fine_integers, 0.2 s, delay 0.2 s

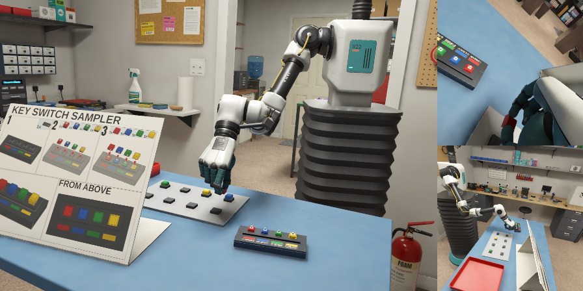R 548 -409 921, -1 0 -100, 98 -21 -1, 6, tips 18 31 107, 18 60 108, 6 45 63, -10 43 56, -22 42 51. Base. Camera 1339 -319 1234, -96 -13 -23, -14 99 4
54795,-40925,92111,-24335,-19743,53,599,1823,3143,10702,1801,5979,10844,642,4506,6289,-994,4317,5559,-2190,4190,5058,0,0,0

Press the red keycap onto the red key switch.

61272,-35078,92091,-24005,-20202,60,0,1886,4024,10240,2005,4908,10287,644,4508,6280,-1007,4344,5549,-2152,4191,5050,2,2,0
